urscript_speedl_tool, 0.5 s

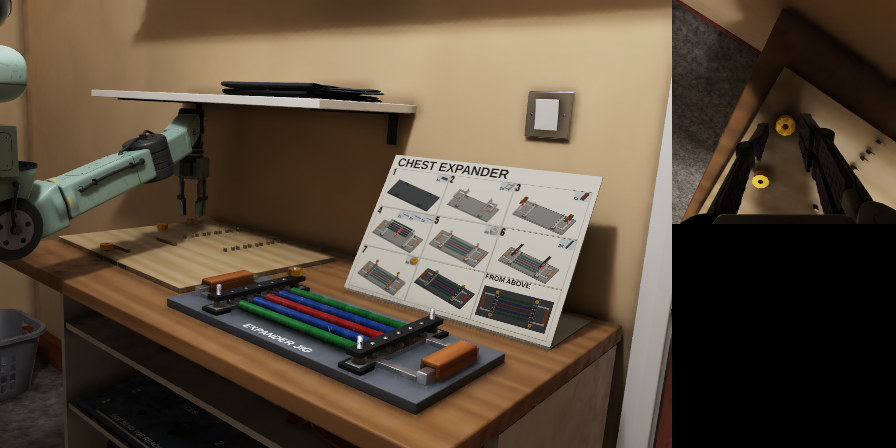R -390 300 1693, 0 100 0, 98 0 -20, 39. Base. Camera 354, 1 19 98, 100 -5 0

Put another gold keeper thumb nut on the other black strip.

speedl(in_tool([0.000, 0.000, 0.000, 0.00, 0.00, 0.00]), a=5)
rq_move(173)
set_base([0.000, -0.003, -0.001])
